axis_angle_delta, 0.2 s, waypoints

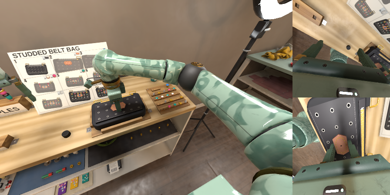R 535 -27 914, 0 1 -100, 100 -1 0, 39. L 563 308 1021, 0 0 -100, 35 -94 0, 110. Base. Camera 183 -30 1282, 67 -27 -70, -37 -93 0

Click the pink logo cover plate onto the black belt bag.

right position: 0.1 0.0 0.1; rotation: 0.03 -0.91 0.42 0.1; gripper: 2.8
left position: 0.0 0.0 0.0
base: 0.0 0.0 0.0
